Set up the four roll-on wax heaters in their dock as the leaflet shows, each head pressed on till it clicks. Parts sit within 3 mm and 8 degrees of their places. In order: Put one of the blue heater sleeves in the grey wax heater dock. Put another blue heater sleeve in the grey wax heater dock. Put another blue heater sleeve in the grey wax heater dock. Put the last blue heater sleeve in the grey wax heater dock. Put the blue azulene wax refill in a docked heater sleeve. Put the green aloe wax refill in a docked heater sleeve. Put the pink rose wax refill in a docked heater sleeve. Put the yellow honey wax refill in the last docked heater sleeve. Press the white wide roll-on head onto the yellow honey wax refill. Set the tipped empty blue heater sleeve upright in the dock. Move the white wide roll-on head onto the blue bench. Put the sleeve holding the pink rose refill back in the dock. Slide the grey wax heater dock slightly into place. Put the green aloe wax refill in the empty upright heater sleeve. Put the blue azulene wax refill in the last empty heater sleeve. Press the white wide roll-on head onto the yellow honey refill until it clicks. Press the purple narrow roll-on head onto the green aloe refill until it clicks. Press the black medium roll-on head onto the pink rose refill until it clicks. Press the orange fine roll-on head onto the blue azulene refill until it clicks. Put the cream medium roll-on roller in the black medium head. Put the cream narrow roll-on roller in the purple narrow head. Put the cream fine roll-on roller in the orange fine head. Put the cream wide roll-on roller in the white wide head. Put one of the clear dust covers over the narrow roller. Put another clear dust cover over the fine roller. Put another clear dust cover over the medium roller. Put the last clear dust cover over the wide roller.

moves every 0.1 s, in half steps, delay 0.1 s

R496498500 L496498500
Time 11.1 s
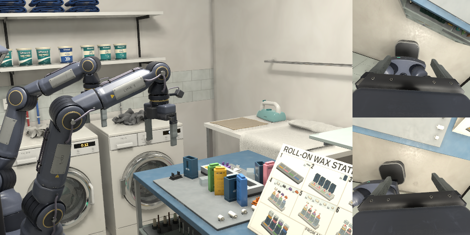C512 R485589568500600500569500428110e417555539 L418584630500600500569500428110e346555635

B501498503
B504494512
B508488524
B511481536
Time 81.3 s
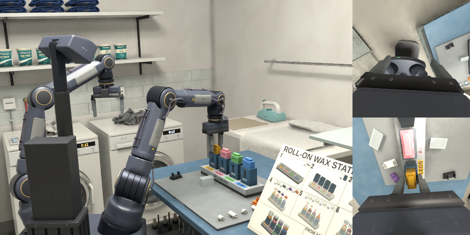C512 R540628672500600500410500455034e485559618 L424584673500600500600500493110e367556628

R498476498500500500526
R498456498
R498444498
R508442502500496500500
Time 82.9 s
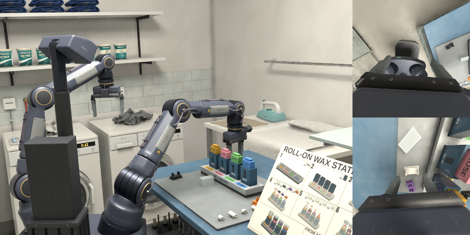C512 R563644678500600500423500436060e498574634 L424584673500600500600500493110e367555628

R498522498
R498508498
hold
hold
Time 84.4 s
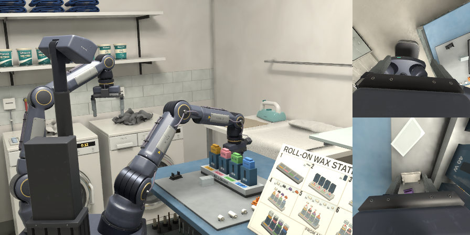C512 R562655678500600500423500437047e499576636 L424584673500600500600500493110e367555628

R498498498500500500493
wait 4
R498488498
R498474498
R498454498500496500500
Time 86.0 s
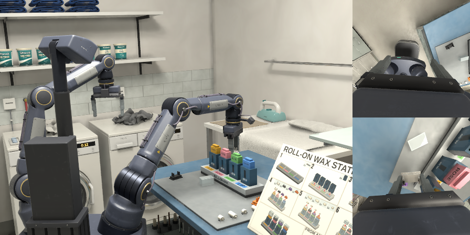C512 R561632677500600500451500413047e498572631 L424584673500600500600500493110e367555628

R488456495500462500500
R486456495500462500500
R484458495500464500500
R480460493500466500500
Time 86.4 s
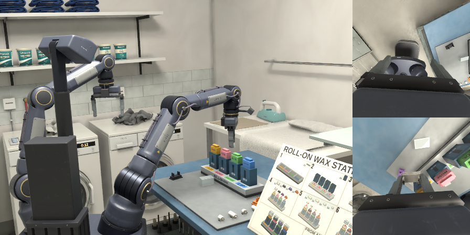C512 R558623677500600500478500403047e497570628 L424584673500600500600500493110e367555628

R475460491500464500500
R471462492500464500500
R469466492500464500500
R467470490500464500500
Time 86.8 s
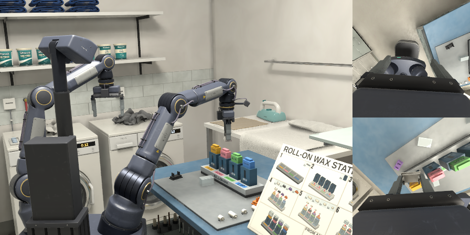C512 R553614675500600500508500400047e494566624 L424584673500600500600500493110e367555628

R461474488500462500500
R457484489500462500500
R457494489500466500500
R461512488500470500500
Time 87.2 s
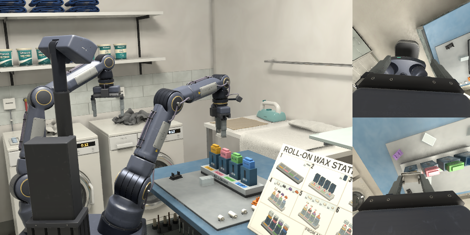C512 R544611673500600500535500406047e490561617 L424584673500600500600500493110e367556628

R467526490500478500500
R480528493500488502500
R492520496500496502500
R498510498
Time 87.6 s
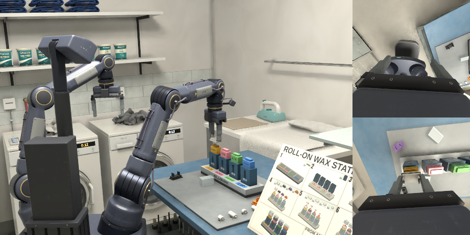C512 R540616672500600500545500411047e489559613 L424584673500600500600500493110e367556628

hold
R498498498500500498500
hold
hold
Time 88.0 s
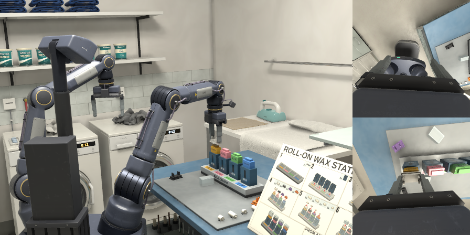C512 R540617672500600500545500411047e489559613 L424584673500600500600500493110e367556628

R498506498
R498516498500502500500
R498524498
R498526498
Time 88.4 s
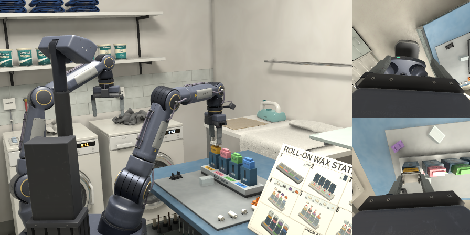C512 R540620672500600500544500410047e489559613 L424584673500600500600500493110e367555628

R498526498
R498530498
R498530498
hold
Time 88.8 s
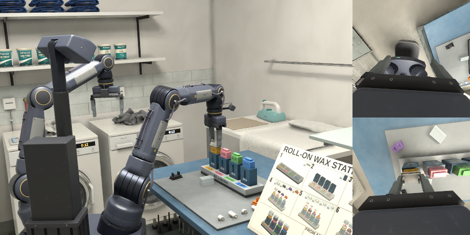C512 R540621672501600501544500410047e489559613 L423584673500600500600500493110e367555628

hold
hold
R498514498
R498506498
R498490498
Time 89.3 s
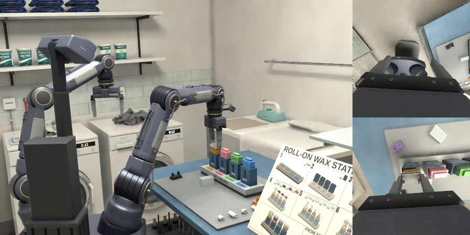C512 R540622672500600500544500410047e489559613 L424584673500600500600500494110e367556628

R498474498
R498468498
R498474496
R498484496
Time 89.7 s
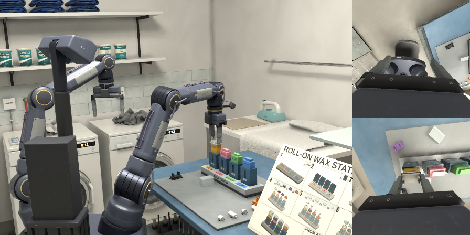C512 R540618672500600500544500410047e489559613 L424584673500600500600500493110e367556628

hold
hold
R498508498
R498520498
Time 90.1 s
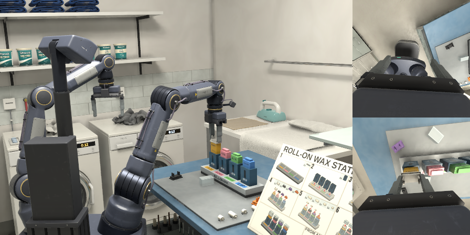C512 R540618672500600500544500410047e489559613 L424584673500600500600500493110e367556628

R498522498
R498518498500500500510
R498510498500500500507
hold
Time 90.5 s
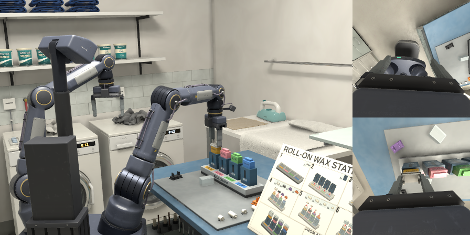C512 R541622672500600499544500410047e489559613 L424584673500600500600500493110e367555628

hold
hold
hold
hold
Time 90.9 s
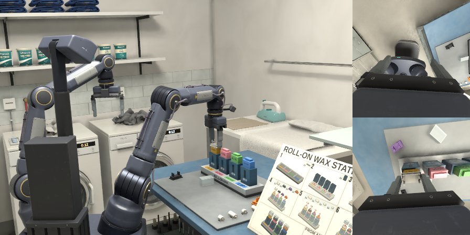C512 R541622672500600499544500410054e489559613 L424584673500600500600500493110e367556628

hold
R498486498
R496470498500500500482
R492454496
R484446497
